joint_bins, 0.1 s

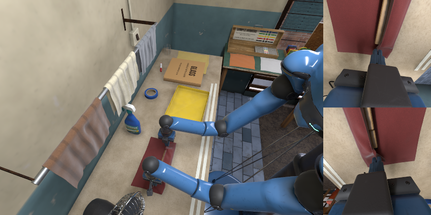R joints -15 27 81 1 -111 -73, 562 -83 890, -5 0 -100, 100 -3 -5, 2. L joints -6 26 83 0 -112 -86, 570 164 890, -5 0 -100, -100 3 5, 2. Torso joints 691. Base. Camera 449 448 1845, 18 -64 -75, -97 -26 -1

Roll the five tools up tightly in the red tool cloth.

128 128 128 128 128 128 4 128 128 128 128 128 128 9 128 128 128 128
